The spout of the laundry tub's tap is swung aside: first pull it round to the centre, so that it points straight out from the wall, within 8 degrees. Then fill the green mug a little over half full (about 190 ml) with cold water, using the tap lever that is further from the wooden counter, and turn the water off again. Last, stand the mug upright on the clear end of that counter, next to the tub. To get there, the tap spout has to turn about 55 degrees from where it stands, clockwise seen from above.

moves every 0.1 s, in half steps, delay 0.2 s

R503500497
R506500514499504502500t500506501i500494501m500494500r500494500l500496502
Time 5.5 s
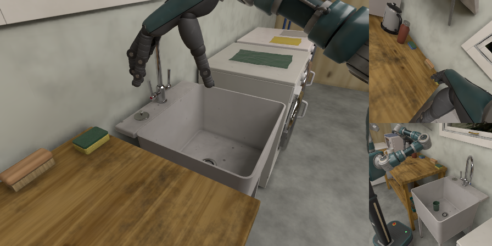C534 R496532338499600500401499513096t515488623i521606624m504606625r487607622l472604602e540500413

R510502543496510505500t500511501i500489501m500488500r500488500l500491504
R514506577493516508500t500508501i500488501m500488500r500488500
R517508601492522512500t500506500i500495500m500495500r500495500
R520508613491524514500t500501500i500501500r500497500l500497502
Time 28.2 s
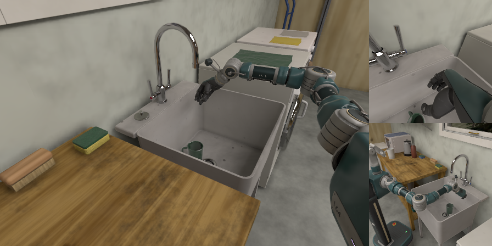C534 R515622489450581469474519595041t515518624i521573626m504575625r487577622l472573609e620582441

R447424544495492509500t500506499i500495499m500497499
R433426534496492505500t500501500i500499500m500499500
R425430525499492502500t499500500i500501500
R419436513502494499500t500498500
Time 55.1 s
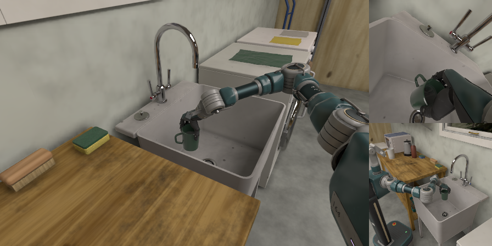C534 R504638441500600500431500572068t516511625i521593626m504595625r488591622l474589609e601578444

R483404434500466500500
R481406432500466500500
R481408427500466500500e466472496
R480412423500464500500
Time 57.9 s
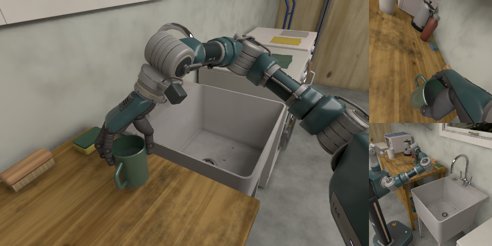C534 R471578344500600500405500468068t515511625i521592626m504595625r488591622l473590609e543547416

R501540496
R501530498
R502520499
R502516499
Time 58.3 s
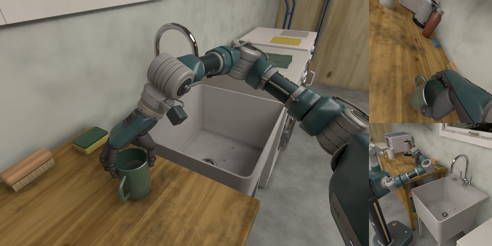C534 R471587344500600500405500468068t515511625i521592626m504595625r488591622l473591609e543551418

R502508499
hold
R501508498500502500500
hold
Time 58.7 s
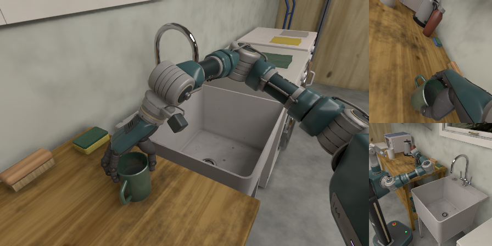C534 R471591344500600500405500468068t514511625i521592626m504595625r488591622l473591609e542553418

hold
R502510499t501534493i500487501m500486500r500495500
Rt500512499i500496500m500495500r500498500l500501500
Rt500499500i500501500m500501500r500501500
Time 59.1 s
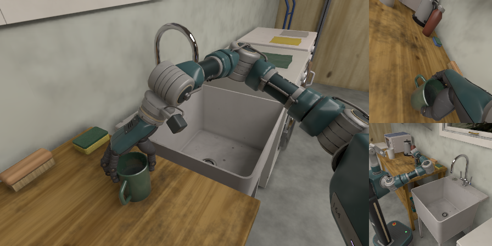C534 R471591344500600500405500469068t514511625i521592626m504595625r488592622l473591609e542553418

Rt500499500i500501500r500501500
Rt500499500i500502501m500502500r500502500l500502499
R502502499t500499500i500502501m500502500r500503500l500503499
Rt500495499i500505499m500506500r500506500l500505498
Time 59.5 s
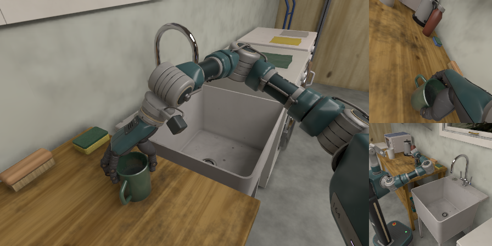C534 R471592344500600500405500469072t514508625i522594626m504596625r488592622l473592608e542553418

Rt501486499i499508498m500509500r500509500l499508496
Rt502479497i499508497r500511500l499509495
Rr500507500
Rt501493499i500504499r500504500l499506497
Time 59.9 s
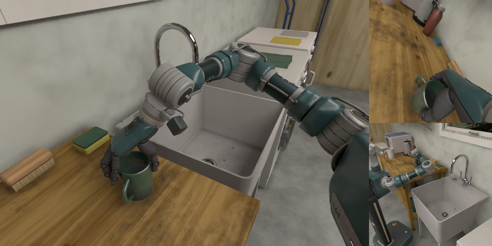C534 R471592344500600500405500469085t514501624i521599626m504603625r488599622l473597606e542553418

Rt500500501
hold
Rt500502501
hold
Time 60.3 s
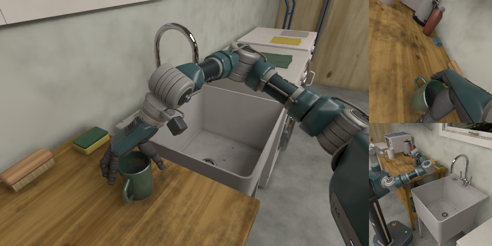C534 R471592344500600500405500469096t515485622i521605624m504606625r487607622l472603603e542553418

hold
hold
hold
hold
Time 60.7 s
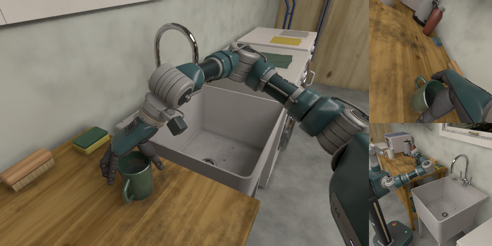C534 R471592344500600500405500469096t515488623i521606624m504606625r487607622l472604602e542553418

R502500499
hold
hold
R503500497
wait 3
R502474499
R502450499e506476495
R503432497
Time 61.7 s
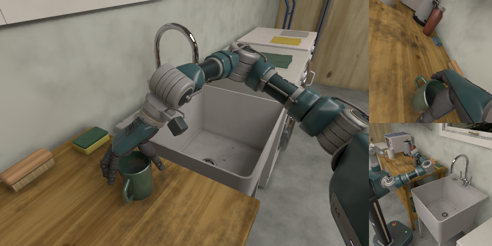C534 R471592344500600500405500469096t515488623i521606624m504606625r487607622l472604602e542553418

R507430496
R521430498500498500500
R539432502
R561438506
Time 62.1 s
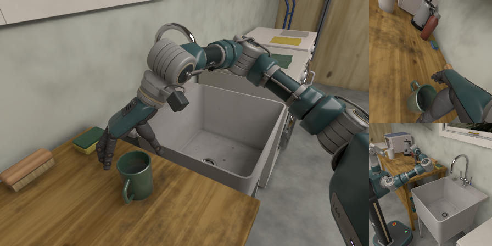C534 R472579344500600500405500469096t515488623i521606624m504606625r487607622l472604602e543548417

R574444506
R565456505
R547470504e528484513
R525486501e517490507
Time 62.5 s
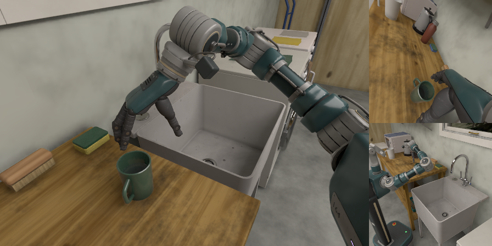C534 R484566345499600500405499468096t515488623i521606624m504606625r487607622l472604602e549543419

hold
R503500497
hold
hold
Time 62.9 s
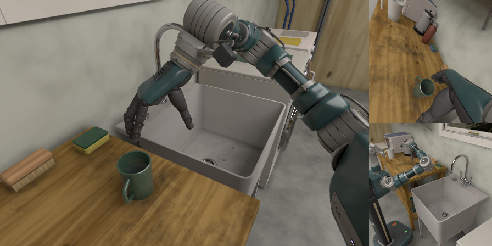C534 R489564346500600500405500468096t515488623i521606624m504606625r487607622l472604602e553541421

hold
hold
hold
hold
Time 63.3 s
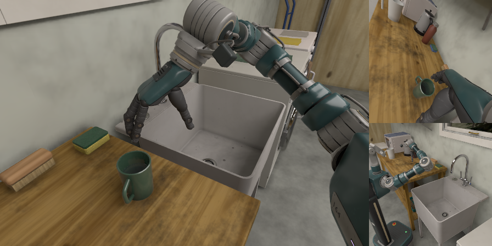C534 R489564346500600500405500468096t515488623i521606624m504606625r487607622l472604602e553541421

hold
hold
hold
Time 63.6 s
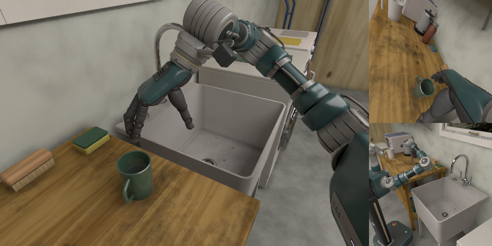C534 R489564346500600500405500468096t515488623i521606624m504606625r487607622l472604602e553541421

hold
hold
hold
hold
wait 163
done
